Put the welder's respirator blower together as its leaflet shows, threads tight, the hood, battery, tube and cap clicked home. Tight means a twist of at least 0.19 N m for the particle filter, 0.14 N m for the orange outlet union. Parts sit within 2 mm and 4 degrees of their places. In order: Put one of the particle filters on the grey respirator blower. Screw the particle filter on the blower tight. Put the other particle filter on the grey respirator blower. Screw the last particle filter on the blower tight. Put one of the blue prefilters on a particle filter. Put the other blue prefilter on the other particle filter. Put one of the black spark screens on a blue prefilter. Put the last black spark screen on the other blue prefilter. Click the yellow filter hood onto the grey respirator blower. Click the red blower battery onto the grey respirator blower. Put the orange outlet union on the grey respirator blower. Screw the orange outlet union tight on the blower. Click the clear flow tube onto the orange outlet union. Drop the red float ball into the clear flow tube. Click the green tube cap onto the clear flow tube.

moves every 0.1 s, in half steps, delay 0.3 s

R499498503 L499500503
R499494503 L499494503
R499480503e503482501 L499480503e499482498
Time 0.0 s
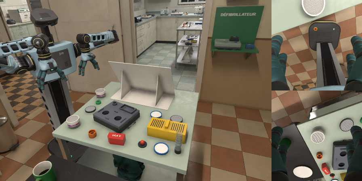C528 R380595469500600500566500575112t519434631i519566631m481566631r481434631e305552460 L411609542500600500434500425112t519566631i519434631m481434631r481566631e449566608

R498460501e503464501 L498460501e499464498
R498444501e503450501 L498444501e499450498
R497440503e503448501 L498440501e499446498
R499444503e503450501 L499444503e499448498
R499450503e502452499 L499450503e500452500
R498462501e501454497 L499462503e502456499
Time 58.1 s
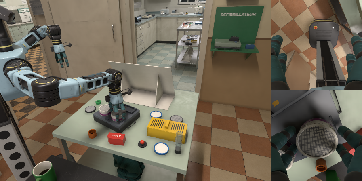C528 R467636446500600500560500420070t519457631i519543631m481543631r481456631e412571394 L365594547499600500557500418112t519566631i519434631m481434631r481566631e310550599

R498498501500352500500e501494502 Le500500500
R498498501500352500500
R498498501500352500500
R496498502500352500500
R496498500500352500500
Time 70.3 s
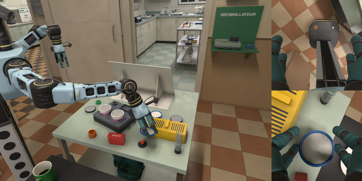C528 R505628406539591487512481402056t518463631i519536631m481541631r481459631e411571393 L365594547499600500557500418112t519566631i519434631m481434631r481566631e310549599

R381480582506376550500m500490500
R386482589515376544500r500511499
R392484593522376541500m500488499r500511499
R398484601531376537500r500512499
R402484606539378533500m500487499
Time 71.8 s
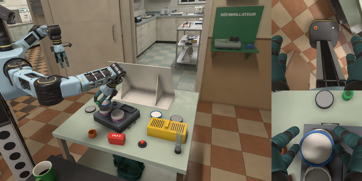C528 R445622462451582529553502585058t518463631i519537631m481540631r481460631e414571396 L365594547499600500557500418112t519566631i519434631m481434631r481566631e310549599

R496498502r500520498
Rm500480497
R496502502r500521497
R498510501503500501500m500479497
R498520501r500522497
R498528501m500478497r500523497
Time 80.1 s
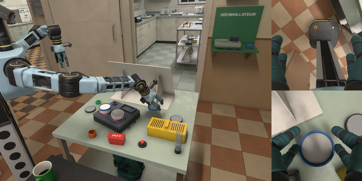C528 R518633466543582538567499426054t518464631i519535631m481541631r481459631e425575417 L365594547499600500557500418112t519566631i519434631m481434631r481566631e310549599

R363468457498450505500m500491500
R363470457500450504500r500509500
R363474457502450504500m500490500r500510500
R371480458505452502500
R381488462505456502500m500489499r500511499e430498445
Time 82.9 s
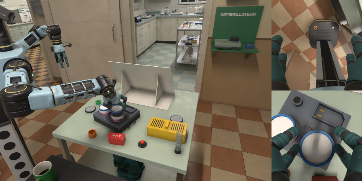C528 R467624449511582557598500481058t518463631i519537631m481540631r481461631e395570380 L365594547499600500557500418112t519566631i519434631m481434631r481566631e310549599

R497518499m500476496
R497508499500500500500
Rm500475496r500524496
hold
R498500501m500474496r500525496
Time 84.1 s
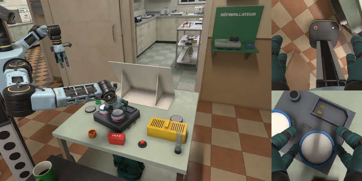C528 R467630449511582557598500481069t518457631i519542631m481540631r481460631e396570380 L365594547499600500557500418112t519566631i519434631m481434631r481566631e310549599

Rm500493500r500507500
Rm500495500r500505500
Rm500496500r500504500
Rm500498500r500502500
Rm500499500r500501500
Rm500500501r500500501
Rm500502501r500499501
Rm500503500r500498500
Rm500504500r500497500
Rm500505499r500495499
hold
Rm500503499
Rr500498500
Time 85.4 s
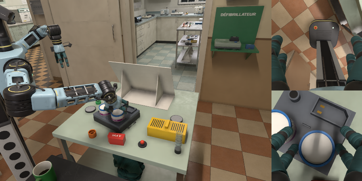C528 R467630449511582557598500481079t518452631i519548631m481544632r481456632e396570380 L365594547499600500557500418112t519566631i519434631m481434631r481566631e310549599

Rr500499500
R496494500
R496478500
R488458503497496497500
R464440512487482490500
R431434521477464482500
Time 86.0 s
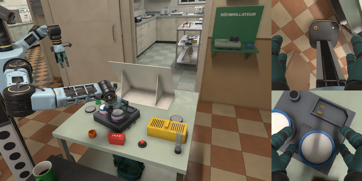C528 R467630449511582557598500481079t518452631i519548631m481548631r481452631e396570380 L365594547499600500557500418112t519566631i519434631m481434631r481566631e310549599

R396456532467446475500e476500484
R373484540461432471500e482500488
R366510554457422471500e499500498
R367524566454414474500e531498517
R375530583454410479500
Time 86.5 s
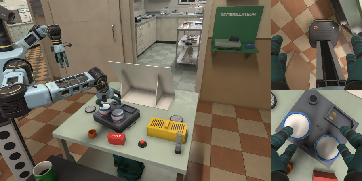C528 R456620453509587548599488502079t518452631i519548631m481548631r481452631e392569378 L365594547499600500557500418112t519566631i519434631m481434631r481566631e310549599

R386530598454408485500
R400532611458410488500
R412536619460412493500e641512639
R428552610466422497500
R441566591472436501500
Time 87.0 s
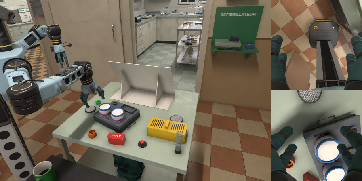C528 R430625468504598521576484563079t518452631i519548631m481548631r481452631e399569382 L365594547499600500557500418112t519566631i519434631m481434631r481566631e310549599

R458570560483458501500
R474562531492478501500
R488540512
hold
hold
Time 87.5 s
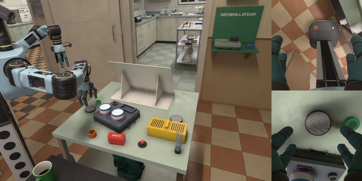C528 R418637487500600500538500592079t518452631i519548631m481548631r481452631e422573409 L365594547499600500557500418112t519566631i519434631m481434631r481566631e310549599

hold
hold
hold
R499514498t500503500i500495500m500495500r500504500
R499530498t500510500i500485500m500485500r500514500
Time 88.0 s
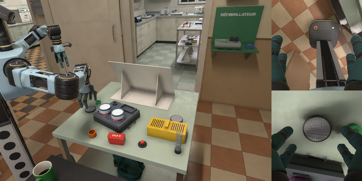C528 R417641488500600500536500593079t518452631i519548631m481548631r481452631e424575412 L365594547500600500557500418112t519566631i519434631m481434631r481566631e310549599

R499544498t500505500i500493500m500493500r500506500
R499550498t500498500i500503500m500503500r500497500
R499546498
R497536499i500506500
R497522499502498499500
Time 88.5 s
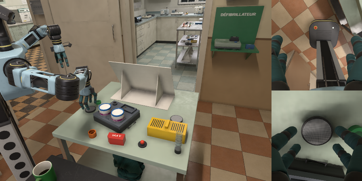C528 R417646488500600500536501593064t518459631i519539631m481539631r481460631e424577413 L365594547500600500557500418112t519566631i519434631m481434631r481566631e310549599

hold
hold
hold
R498498501
hold
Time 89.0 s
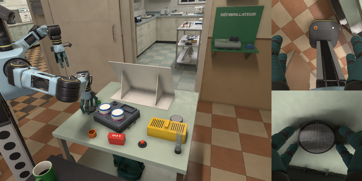C528 R417652487500600500536500593075t518454631i519546631m481546631r481454631e423579413 L365594547500600500557500418112t519566631i519434631m481434631r481566631e310549599

Rt500512500i500489500m500488500r500511500
R498500501i500488500
Rt500511500i500489500m500489500r500511500
Rt500500499i500495500m500501500r500504500
R499488498t500507499i500490499m500490499r500509499
R499466498t500521495i500469492m500468492r500530492
R499430498500502500500t500533490i500452480m500451480r500547481
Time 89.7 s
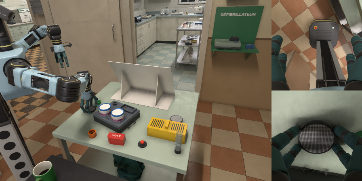C528 R417652488500600500536500593057t518464631i519537631m481537631r481463632e423579413 L365594547500600500557500418112t519566631i519434631m481434631r481566631e310549599

R501394497t500536487i500449474m500448474r500551475e499464487
R515376485500510500500t499533489i500451477m500451477r500548478e493452475
R539376464499520498500t499530491i500455481m500455481r500544482
R567400438498534501500t499527492i500458483m500458483r500541484
R592434416498548501500t499526493i500460485m500460485r500539486
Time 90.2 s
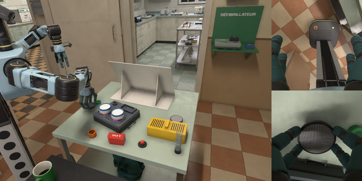C528 R418643487500600501536500593052t519467630i519534631m481535631r481466631e423576412 L365594547499600500557500418112t519566631i519434631m481434631r481566631e310549599

R606466404498556501500t499525494i500461486m500461486r500537487
R611484399498558501500t499524494i500462487m500462487
R598492409497550499500i500463487m500463487r500536488
R577496427497540499500
R551498452497528499500t499523494r500535488
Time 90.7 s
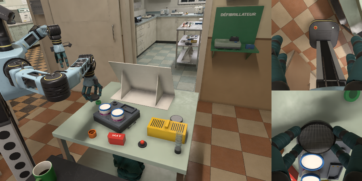C528 R434624473500600501561500579052t519466630i519535631m481535631r481466631e415570397 L365594547500600500557500418112t519566631i519434631m481434631r481566631e310549599

R527498473
hold
hold
R497498499499500498500t499523495i501464488m501464488
hold
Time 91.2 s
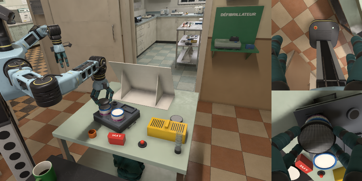C528 R447623461499600500577501563052t519466630i519535631m481535631r481466631e412570394 L365594547500600500557500418112t519566631i519434631m481434631r481566631e310549599

R498500501
R498508501501500497500
R498516501
R496524502500500496500
R496528502
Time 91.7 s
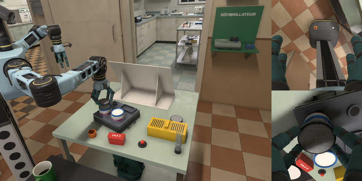C528 R447623461500600500578500563052t519466630i519535631m481535631r481466631e412570393 L365594547499600500557500418112t519566631i519434631m481434631r481566631e310549599

R496526502
R498522501
R498514501
hold
hold
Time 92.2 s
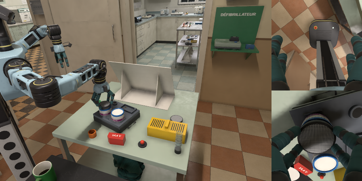C528 R447629461502600500578499563052t519466630i519535631m481535631r481466631e412571393 L365594547499600500557500418112t519566631i519434631m481434631r481566631e310549599

Ri501464488m501464488r501535489
Ri501464488m501464488r501535489
Ri501464488m501464488r501535489
Rt499512498i501481496m501481496r501519496
Rt500501500i500501500m500501500r500500499
Rt500498500i500502500m500502500r500498500
Rt500496500i500503500m500503500r500496500
Rt500491500i500508500m500508500r500492500
Rt499491501i500509500m500508500r500491500
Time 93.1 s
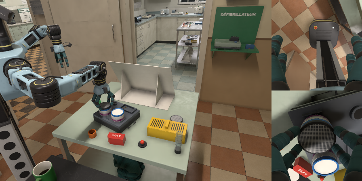C528 R447630461502600500578499563056t519465630i519537631m481537631r481464631e412571393 L365594547500600500557500418112t519566631i519434631m481434631r481566631e310549599

Rt499494501i500505500m500505500r500495500
Rt499499500
R494488502500498500500t500501500
R488472507500496500500
R472450521500488500500
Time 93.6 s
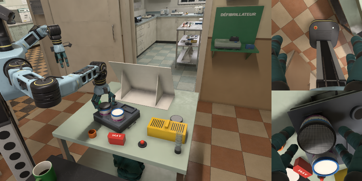C528 R447630461502600500578499563073t519455631i519545631m481544631r481456631e412571393 L365594547499600500557500418112t519566631i519434631m481434631r481566631e310549599

R449432538500478500500
R425420554500466500500
R410418568498460501500e529480537
R399418574499456503500e537478549
R396418578499454503500e542472562
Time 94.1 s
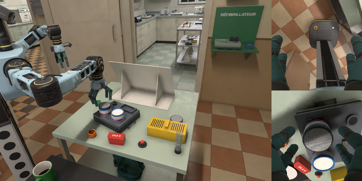C528 R441620466502600500571498571072t519456631i519545631m481544631r481456631e413570395 L365594547499600500557500418112t519566631i519434631m481434631r481566631e310549599

R397422575499454503500e543468573
R402424571499454503500
R413434562500460504500
R431448547500470504500
R453466532499480503500
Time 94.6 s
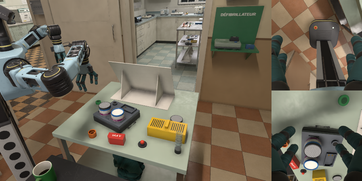C528 R423605481502600500548499588072t519456631i519545631m481544631r481456631e419565404 L365594547499600500557500418112t519566631i519434631m481434631r481566631e310549599

R474482516
hold
hold
hold
hold
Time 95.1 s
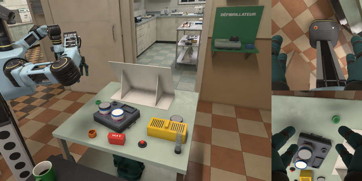C528 R412597489501600499531501595072t519456631i519545631m481544631r481456631e424560416 L365594547499600500557500418112t519566631i519434631m481434631r481566631e310549599

B501502498
B503506495
B505511492
B507515489
B510519486
B512523482
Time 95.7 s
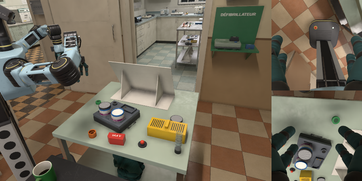C528 R411597489500600500532500595072t519456631i519545631m481544631r481456631e424560416 L365594547499600500556500417112t519566631i519434631m481434631r481566631e311549600

B514527479
B516531476
R496498502 B519535473
B520539470
B522542467
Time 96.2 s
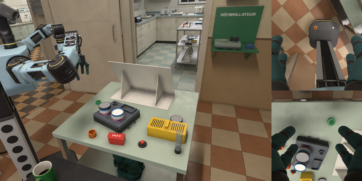C528 R410597497500600500539500592072t519456631i519545631m481544631r481456631e417560424 L369594559499600500550500414112t519566631i519434631m481434631r481566631e318549616

B524546464
B526549462
B528552460
B529554458
B531556455
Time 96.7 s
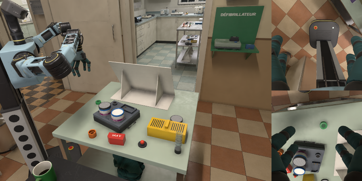C528 R409597511500600500550500587072t519456631i519545631m481544631r481456631e407560437 L376594577500600500539500408112t519566631i519434631m481434631r481566631e333549640

B532559454
B533561452
B534563451
B536564450
B536566449
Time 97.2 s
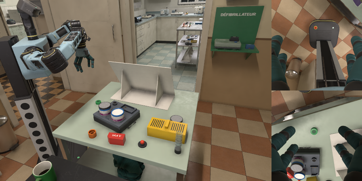C528 R411597527500600500562500578072t519456631i519545631m481544631r481456631e399560452 L387594597499600500525500403112t519566631i519434631m481434631r481566631e352549663

B537566447
B537567447
B537568447
B537568447
B538567446
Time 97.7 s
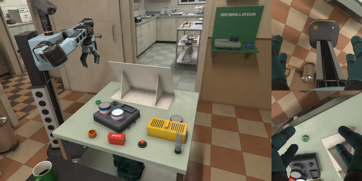C528 R417597549500600499577500564072t519456631i519545631m481544631r481456631e389560480 L409594623500600500505500400112t519566631i519434631m481434631r481566631e390549696

B537567447
B537567448
B536566448
B536565449
B535563450
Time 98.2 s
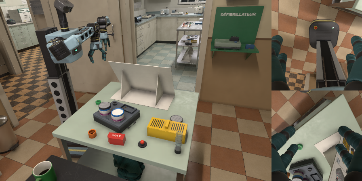C528 R427597568500600499588500547072t519456631i519545631m481544631r481456631e386560506 L433594642500600500485500401112t519566631i519434631m481434631r481566631e429549717

B534562452
B532560453
B531557455
B530555457
B528553459
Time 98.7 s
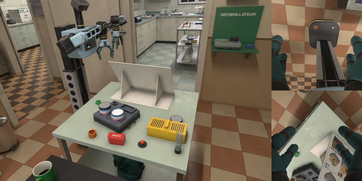C528 R438597582500600499595500532072t519456631i519545631m481544631r481456631e387560525 L456594654500600500469500405112t519566631i519434631m481434631r481566631e461549728

B526550461
B525546463
B523543466
B521540469
B519537472
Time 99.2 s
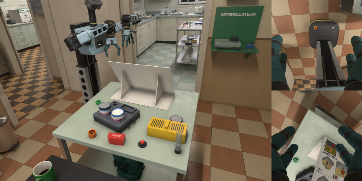C528 R450597594500600499598501517072t519456631i519545631m481544631r481456631e391560546 L479594662500600500455500411112t519566631i519434631m481434631r481566631e496549735

B517533475
B515529478
B513524481
B511520484
B508516487
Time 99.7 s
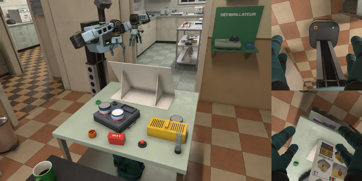C528 R460597601499600499600501506072t519456631i519545631m481544631r481456631e397560562 L497594666500600500445500417112t519566631i519434631m481434631r481566631e525549736

B506513490
B504508494
hold
B501502498
B503505496
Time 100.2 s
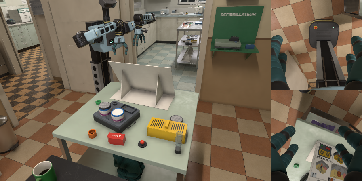C528 R464597603500600500600501502072t519456631i519545631m481544631r481456631e399560566 L503594666500600500441500419112t519566631i519434631m481434631r481566631e534549735

B506509493
B510512489
B513516486
B515520483
B518524480
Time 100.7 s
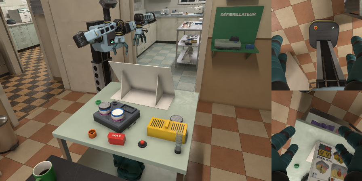C528 R465597603500600500600500500072t519456631i519545631m481544631r481456631e401560568 L506594665500600500440500420112t519566631i519434631m481434631r481566631e539549734

B521527476
B524531473
B526534471
B529537468
B531539465
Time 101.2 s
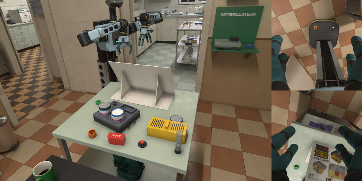C528 R473597604500600500600500493072t519456631i519545631m481544631r481456631e405560573 L518594664500600500434500425112t519566631i519434631m481434631r481566631e553549730

B533542463
B536545461
B538548458
B540550456
B541551455
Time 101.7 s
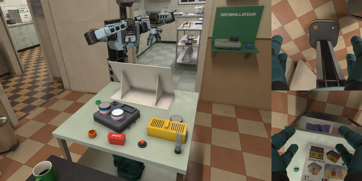C528 R488597605500600500598500479072t519456631i519545631m481544631r481456631e418560584 L541594657500600500424500434112t519566631i519434631m481434631r481566631e588549717

B543553453
B545555451
B546557450
B547558449
B547559448
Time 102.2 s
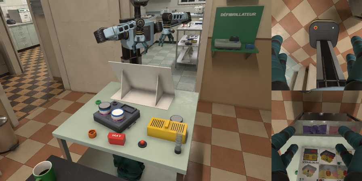C528 R505597603500600500593500464072t519456631i519545631m481544631r481456631e430560592 L565594647500600500415500447112t519566631i519434631m481434631r481566631e617549701

B548559448
B549559447
B549560447
B549560447
B549560447
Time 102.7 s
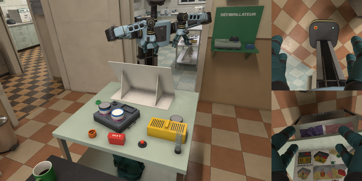C528 R526597597499600500585500447072t519456631i519545631m481544631r481456631e450560600 L593594629500600500407500464112t519566631i519434631m481434631r481566631e653549673

B549560447
B548559448
B547558449
B546557449
B545556450
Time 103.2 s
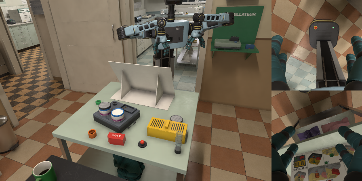C528 R547597585499600500572500430072t519456631i519545631m481544631r481456631e476560605 L619594602500600500401500484112t519566631i519434631m481434631r481566631e690549628

B544554452
B542552454
B541550456
B539549457
B537546459
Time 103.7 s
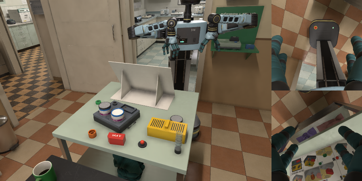C528 R562597572499600500558500419072t519456631i519545631m481544631r481456631e496560605 L637594576500600500400500502112t519566631i519434631m481434631r481566631e711549589

B534544462
B532541465
B530538467
B528535469
B525532472
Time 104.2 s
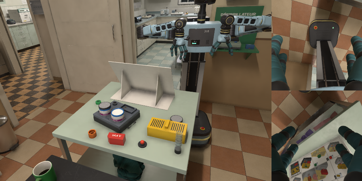C528 R572597561499600500547501412072t519456631i519545631m481544631r481456631e509560603 L646594554500600501401500516112t519566631i519434631m481434631r481566631e721549561

B522529475
B519525478
B516522481
B514518484
B511514488
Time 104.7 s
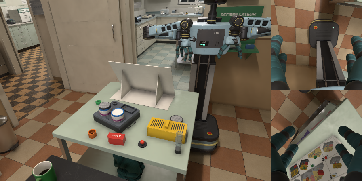C528 R578597551499600500537501407072t519456631i519545631m481544631r481456631e521560599 L651594537500600501403500526112t519566631i519434631m481434631r481566631e727549534

B508510491
B505507494
hold
B502502498
B504504496
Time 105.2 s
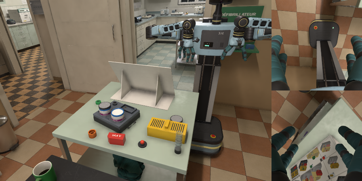C528 R581597547499600500533501405072t519456631i519545631m481544631r481456631e526560597 L653594529500600501405500531112t519566631i519434631m481434631r481566631e728549521

B508508492
B512512488
B515516485
B518519482
B522522478
